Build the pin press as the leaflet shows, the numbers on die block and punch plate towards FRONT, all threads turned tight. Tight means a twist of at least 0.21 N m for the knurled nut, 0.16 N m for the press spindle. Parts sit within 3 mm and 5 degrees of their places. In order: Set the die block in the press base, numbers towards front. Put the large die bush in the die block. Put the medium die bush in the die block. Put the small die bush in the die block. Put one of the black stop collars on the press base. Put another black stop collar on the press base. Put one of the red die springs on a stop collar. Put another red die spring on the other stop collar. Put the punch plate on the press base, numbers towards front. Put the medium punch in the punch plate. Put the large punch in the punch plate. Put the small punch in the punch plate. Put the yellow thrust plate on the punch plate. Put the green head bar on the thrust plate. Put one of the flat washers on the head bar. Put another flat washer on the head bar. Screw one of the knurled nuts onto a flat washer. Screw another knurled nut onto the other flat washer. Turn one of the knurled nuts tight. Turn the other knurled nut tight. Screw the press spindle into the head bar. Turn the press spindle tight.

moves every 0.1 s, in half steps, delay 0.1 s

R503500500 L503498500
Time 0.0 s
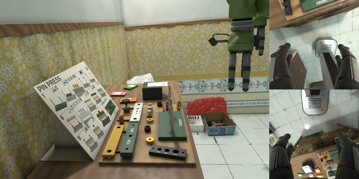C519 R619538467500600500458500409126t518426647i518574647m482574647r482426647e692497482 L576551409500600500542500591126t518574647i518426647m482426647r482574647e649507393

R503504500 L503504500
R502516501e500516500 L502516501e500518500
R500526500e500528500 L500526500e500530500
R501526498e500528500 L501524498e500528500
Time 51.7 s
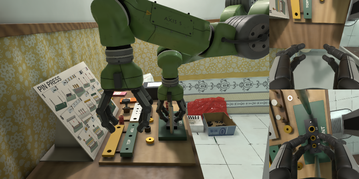C519 R527591436504597522597502475022t518481647i518519646m482519646r482481647e587519466 L489558362500600500599500488050t518533647i518467646m482467646r482533646e563514375

R502434501
R502416504
R500406513
R499408527498500499500
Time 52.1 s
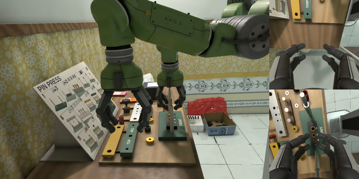C519 R527576436503598521597502475022t518481647i518519646m482519646r482481647e588516467 L489558362500600500599500488050t518533647i518467646m482467646r482533646e563514375

R494424554
R490444578496500499500
R488466594496500499500
R486482603497500500500 L504500505t500497500i500502500m500503500r500498500
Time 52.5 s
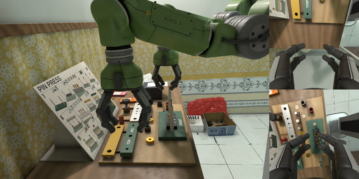C519 R525561449503598518597502475022t518481647i518519646m482519646r482481647e591510471 L489558362500600500599500488050t518533647i518467646m482467646r482533646e563514375

R486490603496500502500 L507506520503508500500t500495500i500505500m500505500r500496500
R486490603494500501500 L512516540506518499500t500495500
R486490603496500499500 L517526563511528499500t500496500i500505500m500505500r500496500
R486490603496500502500 L522534583512536497500r500496500
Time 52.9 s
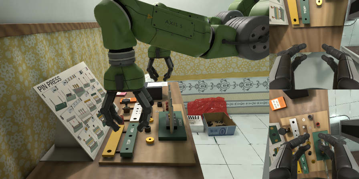C519 R521558471503599513597501475022t518481647i518519646m482519646r482481647e595509476 L490560369501600503598500479041t518528647i518471646m482471646r482530646e564515377

R486490603496500502500 L525538592514540495500t500495499i500506499m500507499r500493499
R486492603496500502500 L525540595515540494500t500499500i500501500m500501500r500499500
R486492603496500502500 L523540594515540494500r500499500
R486490603496500502500 L523540594513540493500r500501501
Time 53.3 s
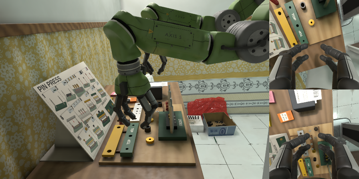C519 R518557493502600509597501475022t518481647i518519646m482519646r482481647e593508480 L495569389507599512587500451033t518525646i518475646m482476646r482525646e567518380

R486488600496500502500 L523540594513542490500
R486490600496500502500 L522540596513542490500
R486490600496500502500 L523540594513540490500
R486490600496500502500e461474541 L523540594511540489500e471508531
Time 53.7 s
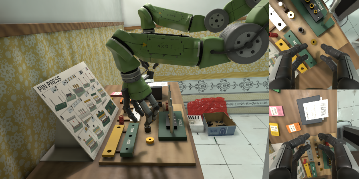C519 R514555515501600504597500475022t518481647i518519646m482519646r482481647e586506485 L500578410519597517567499426035t518525647i518474646m482475646r482526647e565519385

R487496599496500502500 L522538593510540487500
R489502590496500502500 L520538586509536489500
R493512565 L515534565506528492500
R497520536500500500500 L512526540504518495500
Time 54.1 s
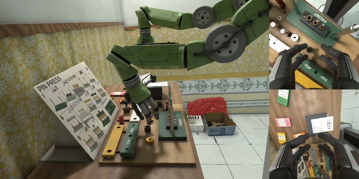C519 R511555535500600500597500475022t518481647i518519646m482519646r482481647e578502495 L505587429532593515544499410035t518525647i518474646m482475646r482526647e558519393

R500514513 L507514518
hold
hold
L501498496502500501500
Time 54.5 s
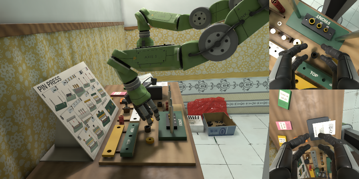C519 R511557538500600500597500475022t518481647i518519646m482519646r482481647e576502497 L506590433535593514539499408035t518525647i518474646m482475646r482526647e555518396

L501498498
hold
hold
hold
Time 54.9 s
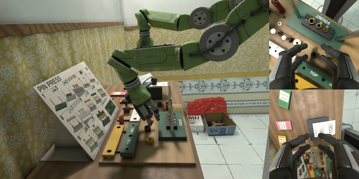C519 R511557538500600500597500475022t518481647i518519646m482519646r482481647e576502497 L506590433534593514539500408035t518525647i518474646m482475646r482526647e555518396

R502498497
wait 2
R502498497
hold
R501498498 L501506498
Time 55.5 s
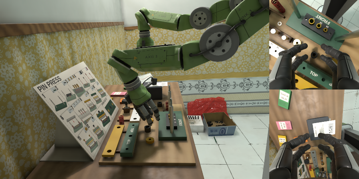C519 R511557538500600500597500475022t518481647i518519646m482519646r482481647e576502497 L506590433534593514539500408035t518525647i518474646m482475646r482526647e555518396

L502522497
L502530497
L502530497
L501520498
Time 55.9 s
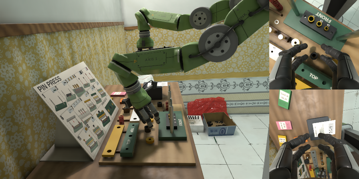C519 R511557538500600500597500475022t518481647i518519646m482519646r482481647e576502497 L506594433535593514539500408035t518525647i518474646m482475646r482526647e554519396

hold
L502502497
hold
L501498498t500495500i500504500m500504500r500495500
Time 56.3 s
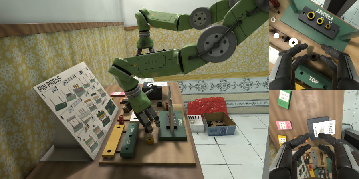C519 R510557538500600500597500475022t518481647i518519646m482519646r482481647e576502497 L506597433534593514539500408035t518525647i518474646m482475646r482526647e554519396

hold
Lt500495500i500504500m500504500r500495500
Lt500496500i500504500m500504500r500495500
Lt500499500i500501500m500501500r500499500
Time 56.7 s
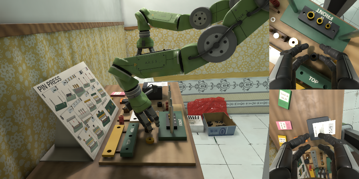C519 R511557538500600500597500475022t518481647i518519646m482519646r482481647e576502497 L506597433534593514539500408027t518521646i518478646m482478646r482522647e554519396

Lt500495498i500507498m500507498r500492497
Lt500499500i500501500m500502500r500498500
Lt500497499i500504499m500504499r500495499
Lt500494498i500509497m500511496r500488496
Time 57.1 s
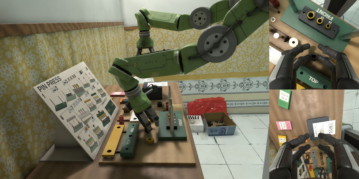C519 R511557538500600500597500475022t518481647i518519646m482519646r482481647e576502497 L506597433534593514539500408018t518517645i518482645m482481646r482518646e554519396

Lt500490496i500514495m500517494r500483493
Lt500503502i500498502m500501501r500501501
Lt500507503
hold
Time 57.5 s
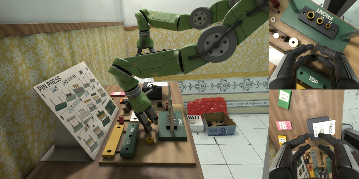C519 R510557538500600500597500475022t518481647i518519646m482519646r482481647e576502497 L506597433534593514539500408003t518510644i518491643m482481646r482517646e554519396

hold
L503480500
L506460502500498500500i500499500
L514436511500492500500m500502499r500499499
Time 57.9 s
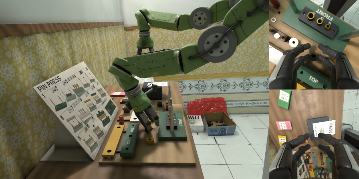C519 R510557538500600500597500475022t518481647i518519646m482519646r482481647e576502497 L506595433534593514539500408020t518518647i518483647m482481647r482519647e554519396

L523420520500484500500
L534418531500476500500
L544424544500470500500m500502499r500498499
L549430551498466499500
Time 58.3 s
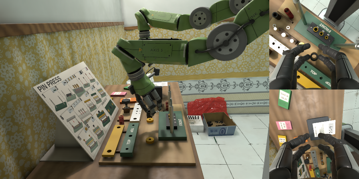C519 R511557538500600500597500475022t518481647i518519646m482519646r482481647e576502497 L510580438531593518549501413020t518518647i518482647m482481647r482520647e561518395

L551434555500464497500
L554436557500462497500
L554436557500462500500m500502500r500497500
L552444553500464500500
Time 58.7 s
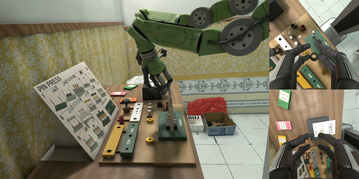C519 R511557538500600500597500475022t518481647i518519646m482519646r482481647e576502497 L520565450525594525571500429020t518518647i518482647m482481646r482519647e571515394

L548456549500466497500
L536480535500476497500r500497499
L523502520500486500500m500503499
L511510509e506512499
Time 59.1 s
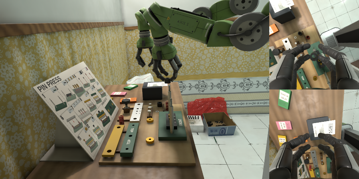C519 R511557538500600500597500475022t518481647i518519646m482519646r482481647e576502497 L530556460518594529585499448020t518518647i518482647m482481647r482519647e577513394

L504506501r500497499e501510498
L501502498e498504499
Le498500499
Lm500504499
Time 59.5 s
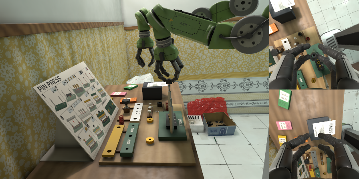C519 R510557538500600500597500475022t518481647i518519646m482519646r482481647e576503497 L531558462517594529587500450020t518518647i518482647m482481647r482519647e578515394

hold
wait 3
L501500496
hold
hold
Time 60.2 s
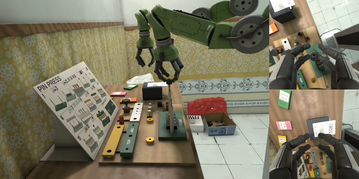C519 R510557538500600500597500475022t518481647i518519646m482519646r482481647e576503497 L531558462517594529587500450020t518518647i518482647m482481647r482519647e578515394

hold
L502500497506500499500m500504498r500496498
L502504497510500500500
L502512497
L501520498m500504499
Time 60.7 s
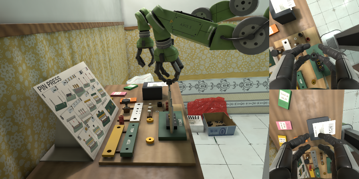C519 R511557538500600500597500475022t518481647i518519646m482519646r482481647e576503497 L531559461518593533587501450020t518518647i518482647m482482646r482519646e579516393

L501532498r500496499
L501536498
L501532498
L503526500
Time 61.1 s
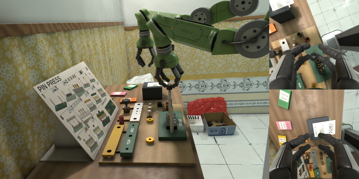C519 R511557538500600500597500475022t518481647i518519646m482519646r482481647e576503497 L531565462518593533587501450020t518518647i518482647m482481646r482518646e579518392

L503526500496500505500
L503530500488500509500
L504532501479498514500
L506532502471498518500r500496500
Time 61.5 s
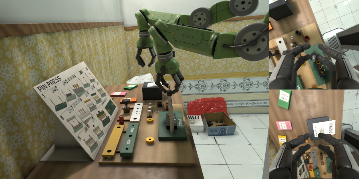C519 R511557538500600500597500475022t518481647i518519646m482519646r482481647e576503497 L531571462515594529587502450020t518518647i518482647m482482646r482519646e580519393

L505530504468500518500m500505499
L505530504468500518500
L505532504467498520500r500495499
L503530502467498520500
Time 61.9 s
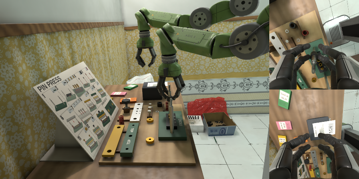C519 R511557538500600500597500475022t518481647i518519646m482519646r482481647e576503497 L531579462502600507587501450020t518518647i518482647m482482647r482519647e579519398

L503530502470500520500
L505532504471500518500
L504538501479500514500r500495498
L503540500489500507500
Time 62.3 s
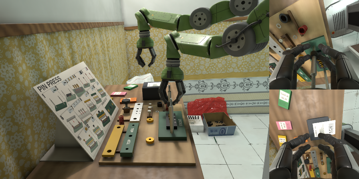C519 R511557538500600500597500475022t518481647i518519646m482519646r482481647e576503497 L531586463488598483587501450020t518518647i518482647m482482647r482519647e578519407

L503534500
L501524498t500502500i500498500m500502499r500498498
L502512497t500507500i500493500m500496499r500503498
L502504497m500495500r500504499
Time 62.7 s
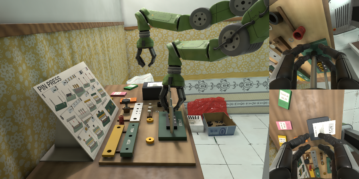C519 R510557538500600500597500475022t518481647i518519646m482519646r482481647e576503497 L531594463486596477587501450021t518519647i518482647m482482647r482519647e577519410

Lm500495500r500505500
Lt500503500m500496500r500504501
Lm500497500r500503501
hold
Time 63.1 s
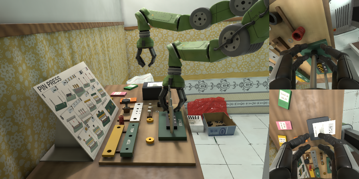C519 R511557538500600500597500475022t518481647i518519646m482519646r482481647e576503497 L531594463485596478587502450033t518525646i518475647m482476646r482524646e577519410

hold
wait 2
L501482498
L501460498
L501432498
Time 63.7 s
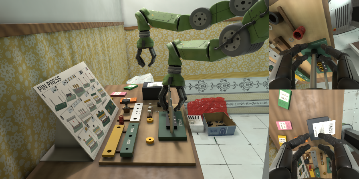C519 R511557538500600500597500475022t518481647i518519646m482519646r482481647e576503497 L531592463485596478587502450035t518526646i518475647m482475646r482525646e577519410

L501412498t500499500
L499402494e500480497
L497400488e498480496
L488412466
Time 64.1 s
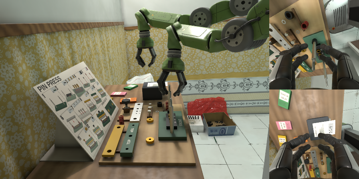C519 R511557538500600500597500475022t518481647i518519646m482519646r482481647e576503497 L531573462485597479587503450034t518525646i518475647m482475646r482525646e578516408

L480426441501500498500
L471452420504500495500
L465476408504500495500
L463490401504498495500
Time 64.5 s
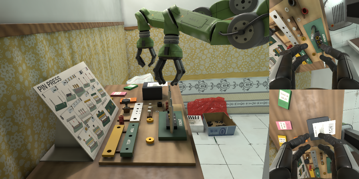C519 R511557538500600500597500475022t518481647i518519646m482519646r482481647e576502497 L526560449487597482587502450034t518525646i518475647m482475646r482525646e579513401

L463496401502500497500
L463496401502500497500
Re499498502 L465496402502500497500e510516467
L465496402504500498500
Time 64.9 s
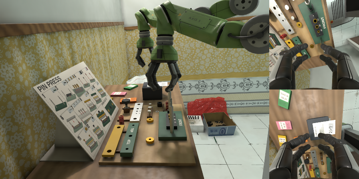C519 R511557538500600500597500475022t518481647i518519646m482519646r482481647e576502497 L518558428490598485587501450034t518525646i518475647m482475646r482525646e582515390

R501500496502498501500t500497500i500503500m500503500r500497500 L463496401504500498500
R488506486502488501500t500493500i500507500m500507500r500493500 L464496399502500497500
R474518472503476500500i500507500 L464496399504500495500
R457532454508458499500 L463496401505500496500
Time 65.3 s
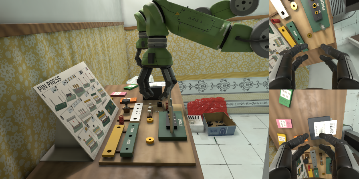C519 R509559536500600501598500481030t518477647i518523646m482523646r482477647e575502497 L510558407492599489587501450034t518525646i518475647m482475646r482525646e584517385

R446544438510444500500 L462496402504500498500
R453552426510434503500 L462496402502500497500
R470556418512428504500e503514480 L465496402502500497500e464506487
R498558415511428506500 L466494400504500498500
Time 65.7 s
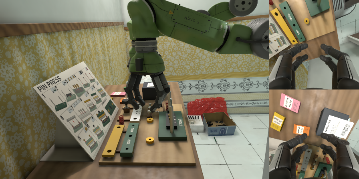C519 R498569523499600507597500524036t518474647i518526647m482526646r482474647e572505492 L502557386496600493587500450034t518525646i518475647m482475646r482525646e579517383

R525554416509432507500 L465494402504500498500
R551548421508438509500 L466494403504500498500
R565542429507446508500 L466494403504500498500
R570540435505452506500 L464496406504500498500
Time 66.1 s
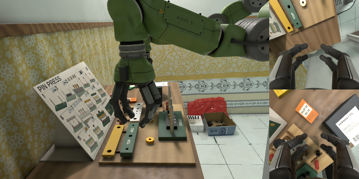C519 R504581505489599512574500567036t518474647i518526647m482526646r482474647e584510484 L494556364498600498587501450034t518525646i518475647m482475646r482525646e570516378

R568542441504456505500 L466500413502498497500
R551536456502466504500 L474504432
R534530473500480503500 L483506457500500500500
R517516488499490502500 L492506481
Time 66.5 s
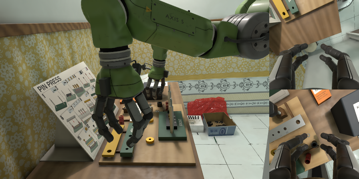C519 R517588494482598511552500586036t518474647i518526647m482526646r482474647e602514479 L488557347500600500587500451034t518525646i518475647m482475646r482525646e559513370

R508506499
L502498501
hold
L502498501
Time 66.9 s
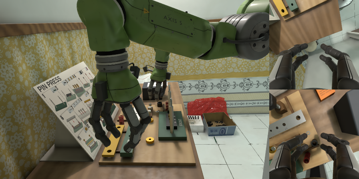C519 R518590493482598510549500587036t518474647i518526647m482526646r482474647e605514479 L487558346500600500587500450034t518525646i518475647m482475646r482525646e558513369

hold
L502498501
L502498504
hold
hold
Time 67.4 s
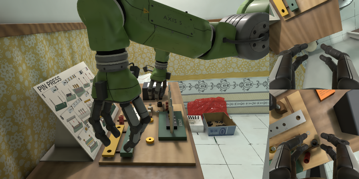C519 R518590493482598510549500587036t518474647i518526647m482526646r482474647e605514479 L487558346500600500587500450034t518525646i518475647m482475646r482525646e558513369

hold
R503514500
R503528500
R503532500
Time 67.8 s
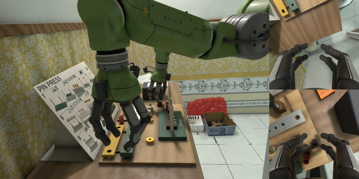C519 R518592493482598510549500587036t518474647i518526647m482526646r482474647e605515479 L487557346500600500587500450034t518525646i518475647m482475646r482525646e558513369

R503528500
R502516501
hold
hold
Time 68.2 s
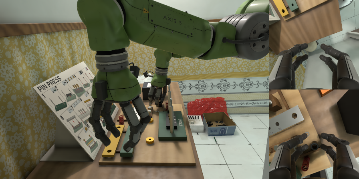C519 R518597493482598510549500587036t518474647i518526647m482526646r482474647e604516479 L487557346500600500587500450034t518525646i518475647m482475646r482525646e558513369

R503498500t500503500i500497500m500498500r500503500
Rt500505500i500495500m500496500r500505500
Rt500505500m500496500r500505500
Rt500505500i500495500m500496500r500505500
Ri500496500m500496500
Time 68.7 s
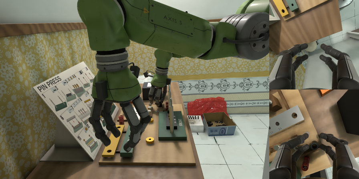C519 R518597493482598510549500587028t518478647i518522647m482523646r482478647e604516479 L487557346500600500587500450034t518525646i518475647m482475646r482525646e558513369

Rt500503499i500496499m500496499r500505499
Rt500508497i500489496m500489497r500512496
Rt500501500i500499500m500499500r500502500
Rt500503499i500496499m500494498r500506498
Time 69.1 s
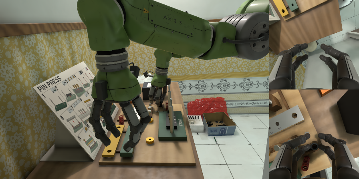C519 R518597493482598510549500587017t518483646i518516645m482519646r482482646e604516479 L487557346500600500587500450034t518525646i518475647m482475646r482525646e558513369

Rt500496502i500505503m500499501r500499501
Ri500503501r500499500
Rm500498501
hold
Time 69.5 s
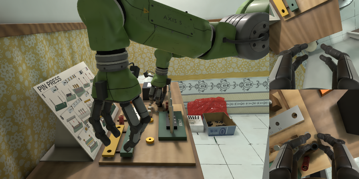C519 R518597493482598510549500587018t518483646i518517646m482520647r482481647e604516479 L487557346500600500587500450034t518525646i518475647m482475646r482525646e558513369

hold
Rm500498499r500501500
Rm500498499r500502500
R503500502
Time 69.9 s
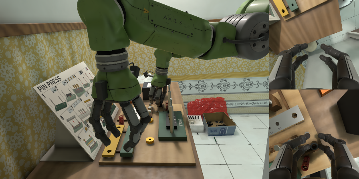C519 R518597493482598510549500587020t518482647i518518646m482519647r482480647e604516479 L487557346500600500587500450034t518525646i518475647m482475646r482525646e558513369

Rm500498499
Rr500503499
hold
hold
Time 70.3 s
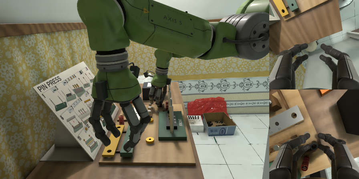C519 R518597493482598510549500587020t518482647i518518646m482518647r482480647e604516479 L487557346500600500587500450034t518525646i518475647m482475646r482525646e558513369

R499480492500496500500r500503499
R496458479500488500500
R487444455500474500500r500503499
R481442430500460500500
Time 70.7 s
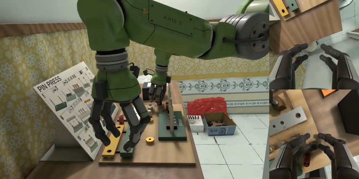C519 R518593491481598509546500589020t518482647i518518646m482519647r482481647e605515479 L487557346500600500587500450034t518525646i518475647m482475646r482525646e558513369

R476444413500452500500m500497499r500503499
R478448407500448500500
R482450405500446497500
R488450405500446497500
